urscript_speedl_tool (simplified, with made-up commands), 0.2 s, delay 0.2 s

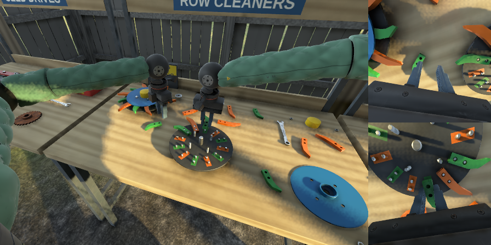R 93 442 540, 0 100 0, -95 0 32, 19. L -97 433 598, 1 100 0, 61 0 -79, 32. Base. Camera 514, 0 63 78, 100 0 0

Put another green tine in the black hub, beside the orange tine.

right: speedl(in_tool([0.000, 0.001, -0.002, 0.01, 0.01, 0.01]), a=5)
right: rq_move(254)
left: speedl(in_tool([-0.045, -0.053, 0.031, 0.00, -0.01, 0.56]), a=5)
left: rq_move(181)
set_base([0.000, 0.000, 0.00])
